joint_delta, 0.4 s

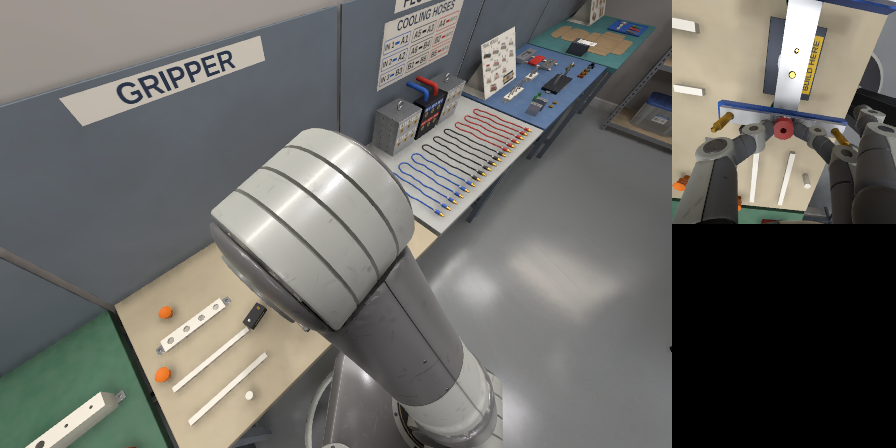R joints -80 27 -25 128 14 35 149, 278 354 981, 0 0 -100, -50 -86 0, 22, tips 0 -24 176, 30 99 175, 0 21 177, -30 99 175. Torso joints 865. Base. Camera 13 170 1725, 59 10 -80, 17 -99 0

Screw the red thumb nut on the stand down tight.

R504497505501493500484501t500498500i500500500m500502500r500500500 B500500500
